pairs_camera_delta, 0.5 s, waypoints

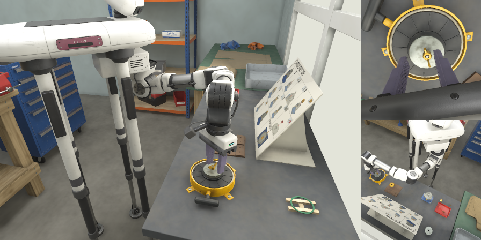R 105 134 694, 2 88 48, -53 -40 75, 40. Base. Camera 526, -3 -88 -48

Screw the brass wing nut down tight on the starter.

position x=+28 y=-1 z=+0 rotation rx=-0.2 ry=-7.8 rz=-4.3 | base forward=+1 left=+0 turn_left=+0.0
